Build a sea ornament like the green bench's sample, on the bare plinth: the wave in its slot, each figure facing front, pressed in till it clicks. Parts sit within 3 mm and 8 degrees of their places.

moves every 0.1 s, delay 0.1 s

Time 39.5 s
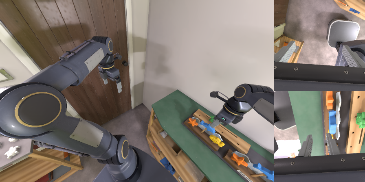C544 R602617306500600500581500558031e584539232 L464591351500600500579500439110e448535274

done
